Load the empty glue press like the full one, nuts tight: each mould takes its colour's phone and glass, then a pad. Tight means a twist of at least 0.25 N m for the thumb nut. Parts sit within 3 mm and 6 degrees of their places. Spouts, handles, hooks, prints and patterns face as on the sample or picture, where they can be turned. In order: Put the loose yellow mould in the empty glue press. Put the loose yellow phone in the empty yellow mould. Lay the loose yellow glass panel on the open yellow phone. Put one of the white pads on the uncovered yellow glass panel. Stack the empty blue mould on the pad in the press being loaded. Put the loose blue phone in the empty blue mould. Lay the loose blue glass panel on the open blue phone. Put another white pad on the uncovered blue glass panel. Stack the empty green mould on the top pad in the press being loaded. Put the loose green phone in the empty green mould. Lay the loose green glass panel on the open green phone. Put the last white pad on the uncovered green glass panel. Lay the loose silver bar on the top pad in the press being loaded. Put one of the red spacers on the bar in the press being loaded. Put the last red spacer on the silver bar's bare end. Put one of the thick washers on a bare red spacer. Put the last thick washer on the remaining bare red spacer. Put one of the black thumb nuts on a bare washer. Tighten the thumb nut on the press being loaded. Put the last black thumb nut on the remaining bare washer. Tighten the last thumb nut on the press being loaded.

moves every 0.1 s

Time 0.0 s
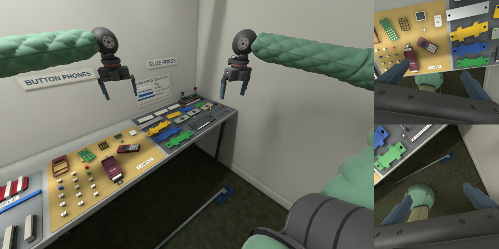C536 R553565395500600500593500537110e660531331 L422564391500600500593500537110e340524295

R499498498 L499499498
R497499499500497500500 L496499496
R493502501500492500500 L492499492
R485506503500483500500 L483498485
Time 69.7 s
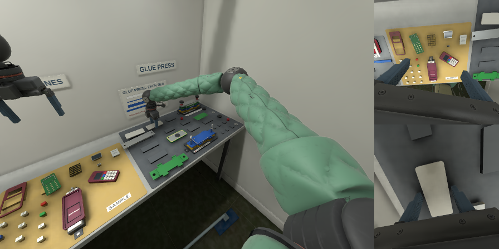C536 R439639436500600500564500423062e552544389 L370563345500600500593500538110e310534236

R501500500e490503500
R501500500500500500487e490504500
hold
hold
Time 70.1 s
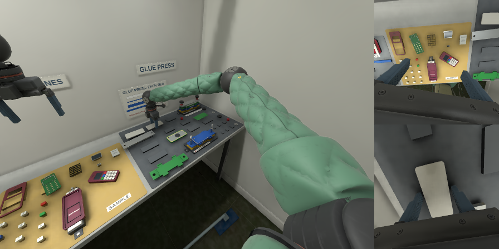C536 R439639436500600500564500423061e551543389 L370564345500600500593500538110e310534236

hold
R501498499
hold
hold
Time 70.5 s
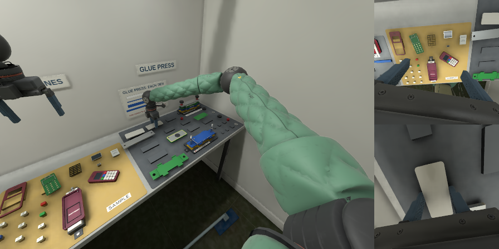C536 R439639436500600500563500423051e551543389 L370563345500600500593500537110e310534236

R501489499
R504480498
R514470494
R526468487
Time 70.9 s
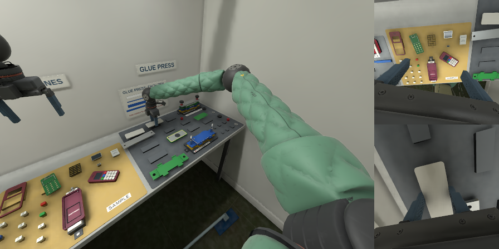C536 R442633435500600500564500423051e555540389 L370564345500600500593500538110e310534236

R539472482e536485496
R548482477e542488495
R553487475e547491493
R552488475e548494491
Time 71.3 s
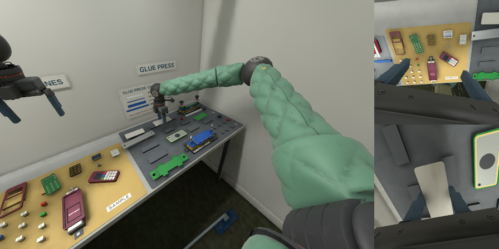C536 R459624427500600500563500423051e574533386 L370564345500600500593500537110e310534237

R552489475e548496489
R551489476e546498488
R553489475e549498485
R552488475e548498483
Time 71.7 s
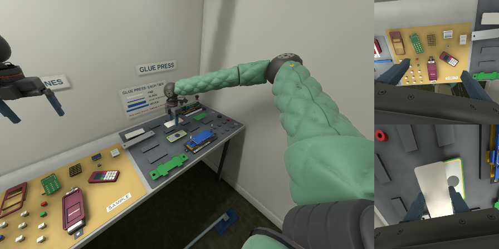C536 R479620416500600500564500423051e597530379 L370564345500600500593500538110e310534236

R553488475
R551488476
R552489476
R551490476e546504475
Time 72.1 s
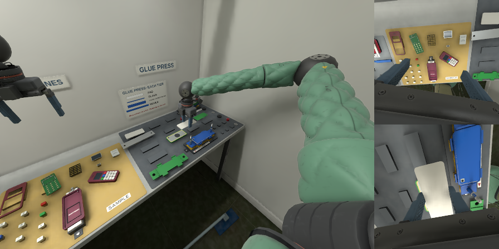C536 R500616406500600500564500423051e618531370 L370564345500600500593500537110e309534237

R549492476
R543494478
R532498484
R520500490
